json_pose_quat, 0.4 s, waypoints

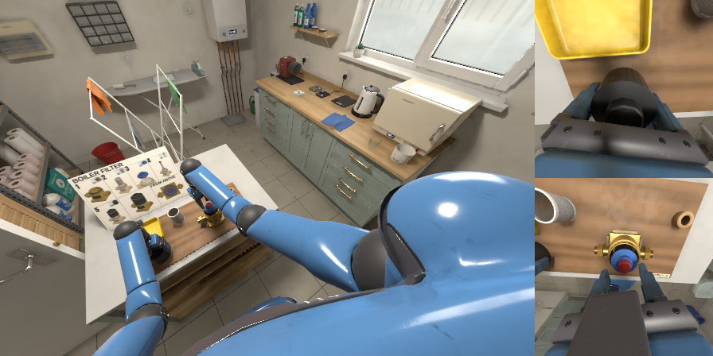R 631 32 171, 0 0 -100, 41 -91 0, 52. L 547 303 49, 0 0 -100, -9 -100 0, 86. Base. Camera 100 -33 874, 59 -27 -76, -42 -91 0
{"right": {"position": [0.631, 0.032, 0.171], "rotation": [0.000, -0.978, -0.209, 0.001], "gripper": 0.052}, "left": {"position": [0.547, 0.303, 0.049], "rotation": [0.001, -0.999, 0.047, 0.000], "gripper": 0.086}, "base": [0.000, 0.000, 0.000]}

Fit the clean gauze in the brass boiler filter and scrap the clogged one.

{"right": {"position": [0.632, 0.030, 0.145]}, "left": {"position": [0.547, 0.304, 0.049], "gripper": 0.094}}
